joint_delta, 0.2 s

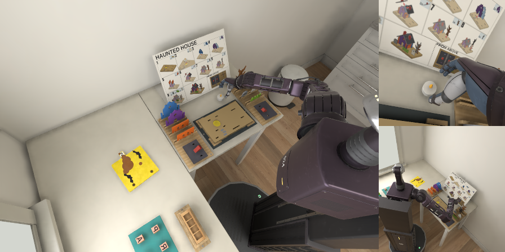R joints -29 53 16 96 28 -46 69, 358 -508 52, 22 14 -97, 57 -82 1, 60, tips 13 3 104, 20 76 106, 5 75 105, -8 34 56, -18 33 50. Torso joints 736. Base. Camera 340 263 921, 13 -49 -86, -95 -30 3

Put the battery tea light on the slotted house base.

R526491474474496512494492t500505500i500496500m500495500r500500500l500500501
